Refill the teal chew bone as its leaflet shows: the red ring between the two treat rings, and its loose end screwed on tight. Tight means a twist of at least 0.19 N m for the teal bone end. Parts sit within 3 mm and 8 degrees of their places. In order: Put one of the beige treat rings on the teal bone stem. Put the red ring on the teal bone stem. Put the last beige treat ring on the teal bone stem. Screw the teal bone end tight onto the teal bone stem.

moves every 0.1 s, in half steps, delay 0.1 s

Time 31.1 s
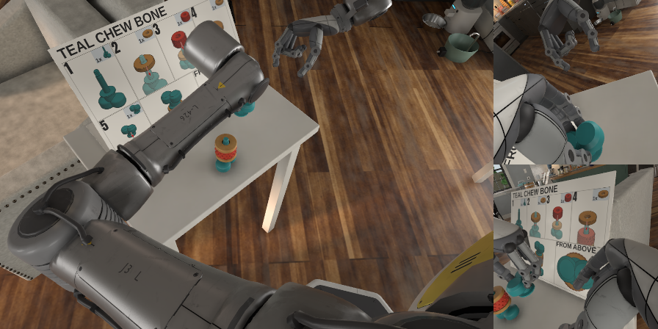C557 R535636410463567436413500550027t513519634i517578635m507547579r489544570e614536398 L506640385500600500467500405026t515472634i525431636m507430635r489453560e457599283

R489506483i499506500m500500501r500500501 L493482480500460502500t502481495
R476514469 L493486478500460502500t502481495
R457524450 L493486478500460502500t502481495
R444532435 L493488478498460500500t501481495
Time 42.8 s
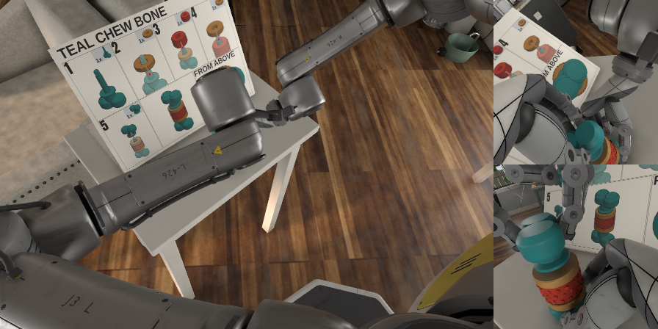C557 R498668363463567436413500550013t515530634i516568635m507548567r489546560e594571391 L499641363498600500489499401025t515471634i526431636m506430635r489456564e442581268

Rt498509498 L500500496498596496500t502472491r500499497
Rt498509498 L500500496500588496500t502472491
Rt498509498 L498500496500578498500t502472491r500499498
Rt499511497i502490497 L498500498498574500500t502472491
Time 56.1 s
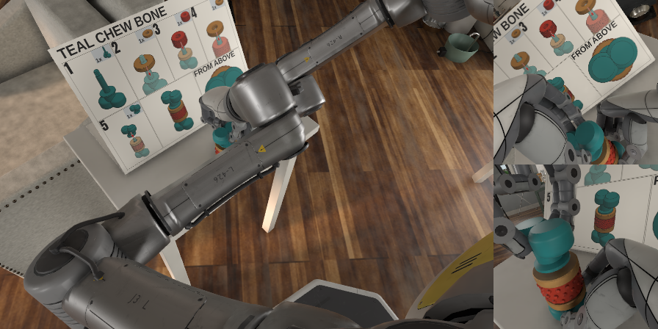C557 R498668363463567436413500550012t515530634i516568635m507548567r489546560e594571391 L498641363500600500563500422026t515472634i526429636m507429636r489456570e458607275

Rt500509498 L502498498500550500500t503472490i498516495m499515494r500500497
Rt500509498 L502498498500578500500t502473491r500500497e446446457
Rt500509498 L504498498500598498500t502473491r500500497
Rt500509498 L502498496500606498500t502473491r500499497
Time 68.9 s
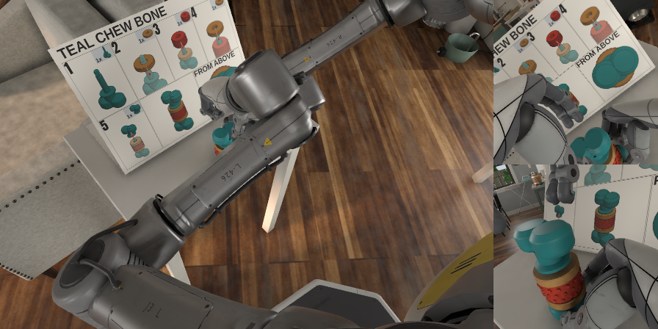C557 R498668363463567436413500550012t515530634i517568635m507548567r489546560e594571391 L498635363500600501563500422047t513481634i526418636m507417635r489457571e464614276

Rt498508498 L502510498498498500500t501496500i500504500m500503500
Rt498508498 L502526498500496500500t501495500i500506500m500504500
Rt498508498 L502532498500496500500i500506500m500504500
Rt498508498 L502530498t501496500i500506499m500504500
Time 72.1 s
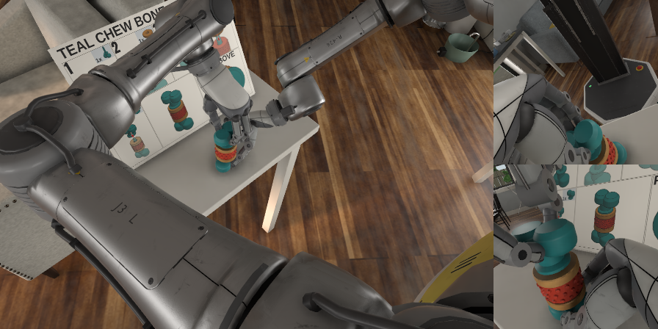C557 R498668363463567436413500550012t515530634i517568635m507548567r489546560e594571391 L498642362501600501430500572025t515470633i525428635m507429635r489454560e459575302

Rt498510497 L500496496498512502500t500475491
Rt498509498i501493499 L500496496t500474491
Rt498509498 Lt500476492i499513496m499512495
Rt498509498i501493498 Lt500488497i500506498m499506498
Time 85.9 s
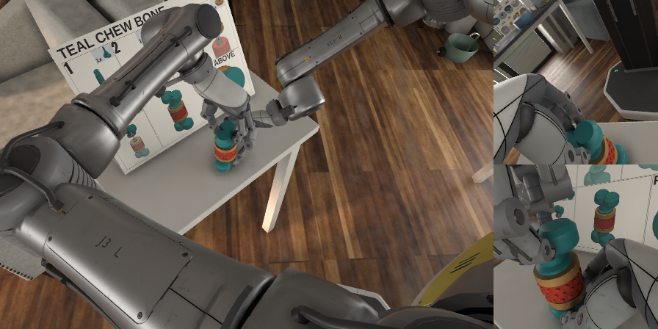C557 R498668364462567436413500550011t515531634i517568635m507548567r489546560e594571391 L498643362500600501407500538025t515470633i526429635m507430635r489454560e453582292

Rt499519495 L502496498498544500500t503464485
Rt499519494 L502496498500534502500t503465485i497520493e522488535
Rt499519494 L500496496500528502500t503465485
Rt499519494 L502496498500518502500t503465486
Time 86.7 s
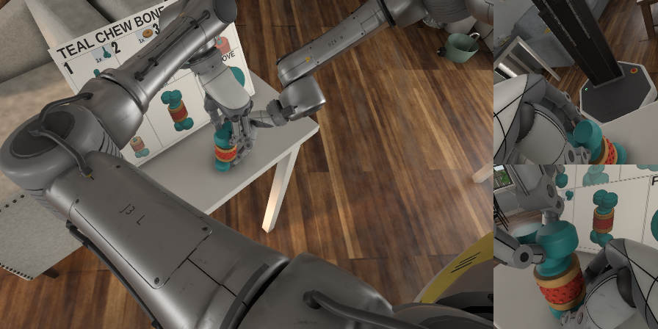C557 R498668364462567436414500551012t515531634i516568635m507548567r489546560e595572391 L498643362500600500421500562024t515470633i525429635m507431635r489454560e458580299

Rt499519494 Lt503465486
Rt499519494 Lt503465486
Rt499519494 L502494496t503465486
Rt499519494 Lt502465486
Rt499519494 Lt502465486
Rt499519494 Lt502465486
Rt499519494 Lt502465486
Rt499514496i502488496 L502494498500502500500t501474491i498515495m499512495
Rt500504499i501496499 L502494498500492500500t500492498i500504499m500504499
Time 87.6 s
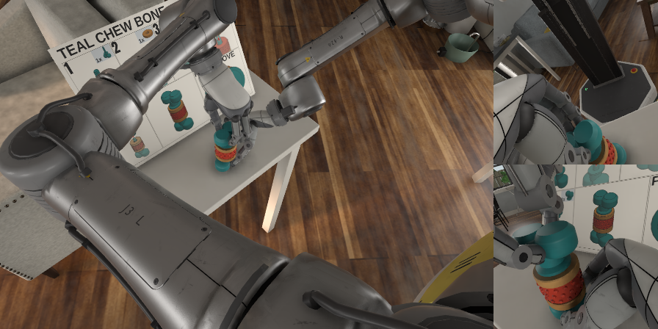C557 R498668364462567436414500551012t515530634i516568635m507548567r489546560e595572391 L498642362500600500421500561025t515470633i525428635m507430635r489454560e457580299

Rt500499500i500501500 L502496498500484500500t500501500i501500500m501500500
L502494496500484500500i501499500m500499500
Rt500499500i500501500 L502492498500488500500i500499500
R502498498t500499500i500501500 L500490498t500500499i500499500m500499500
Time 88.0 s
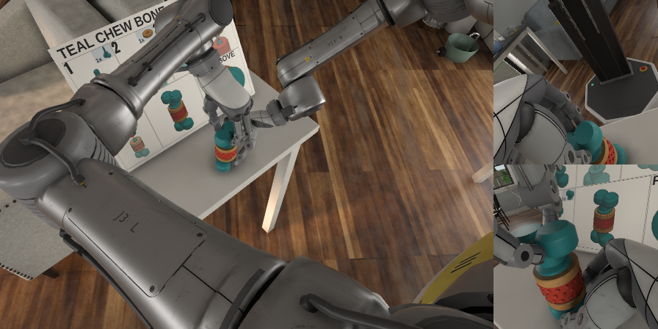C557 R498668364462567436413500550014t515528634i516570635m507548567r489546560e594571391 L499642362500600500415500552030t515473634i525426635m507428635r489454560e456580296

Rt500497500i500503500 L500486498500498500500t500502499i500497499m500497499
R502496500t499493500i500508500m500500502r500499504 L502474498t499506500i500493500m500492499r500501504
R504494502t499491499i500511500m500498507r500497507 L502460498t499509501i500489500m500490500r500503507
R506490504t499491499i500511500m500498508r500497507 L497440490t498510501i500489501m500489501r500503507
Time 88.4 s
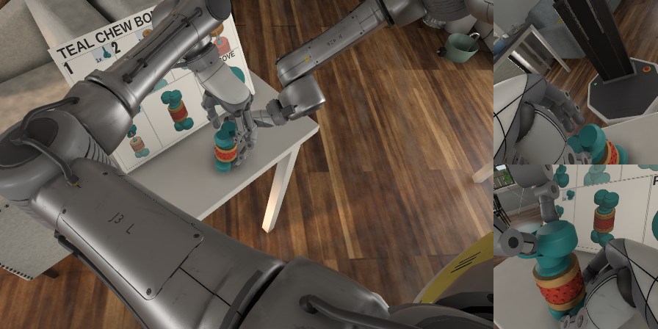C557 R498668364463567436413500550024t514522634i516577635m507548570r489545564e594571391 L499637362500600500414500551043t514479634i525419635m507421635r489455564e455578296

R508488508t499491500i500511500m500499508r500499506 L489428479t498509500i500490500m500489500r500501506
R513478517t499491500i500510500m500500506r500500504 L472430456t499507500i500493500m500492500r500500504e464458464
R521468527r500500503 L460446436500500500500i500497500m500495500r500500503
R528448544 L452462425
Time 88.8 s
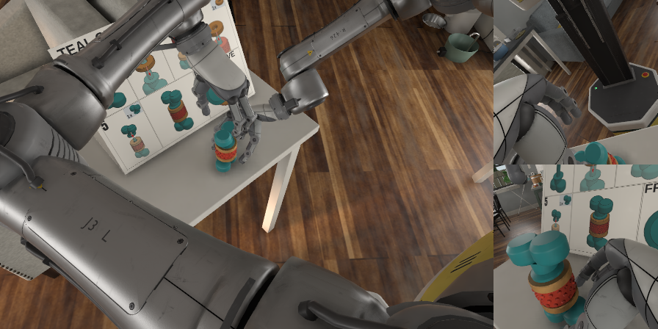C557 R501664368463567436413500550041t512512634i516590635m507546579r489543570e596566393 L493624354499600501414499551063t512488634i525409636m507410635r489457570e447570288

R535434558 L454474427r500500501
R540428566 L461480440
R542428566 L469484452
R537438558 L478490465
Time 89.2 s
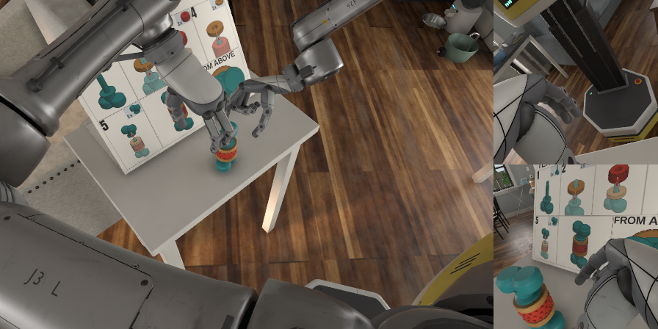C557 R508650381462567436414499550042t512510634i516591635m507547580r489543571e601550396 L485619341500600501414499551064t512489634i525409636m507409635r489457571e440567275

R529448546 L487492475
R522464531 L495496488
R515476521
R507488510
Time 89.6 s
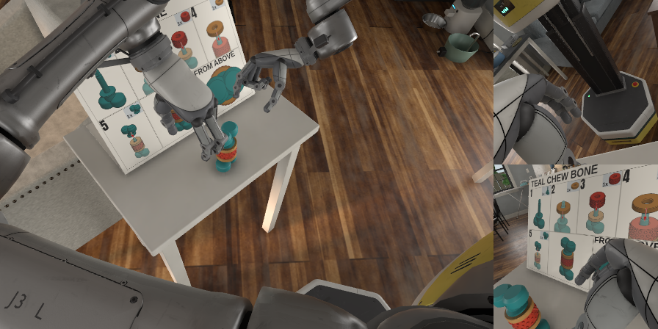C557 R513642389463567436413500550042t512510634i516591635m507547580r489543571e603542396 L483618338500600500414500551064t512489634i525409636m507409635r489457571e439566272

hold
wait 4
R502498498
L502500500
hold
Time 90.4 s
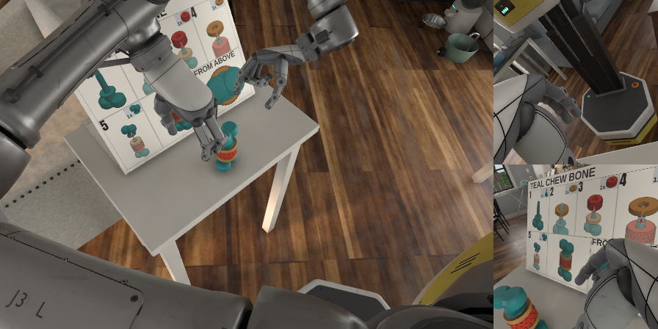C557 R513642389463567436413500550042t512510634i516591635m507547580r489543571e603542396 L483618338500600500414500551064t512489634i525409636m507409635r489457571e439566272

hold
hold
hold
hold
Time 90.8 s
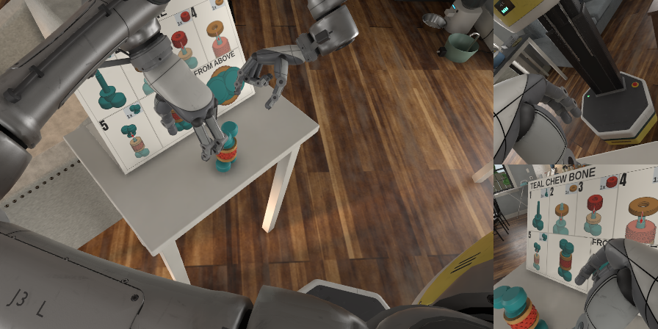C557 R513642389463567436413500550042t512510634i516591635m507547580r489543571e603542396 L483619338500600500414500551064t512489634i525409636m507409635r489457571e439566272

hold
hold
hold
hold
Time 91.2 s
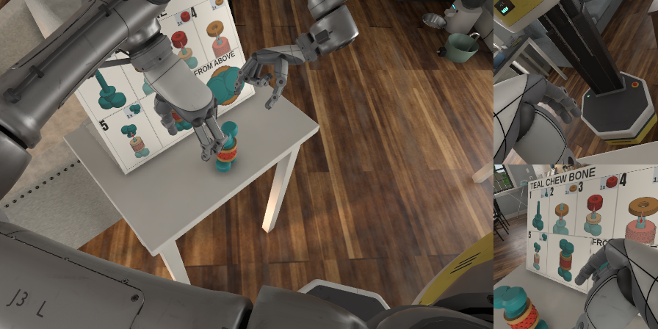C557 R513642389463567436413500550042t512510634i516591635m507547580r489543571e603542396 L483619338500600500414500551064t512489634i525409636m507409635r489457571e439566272

done
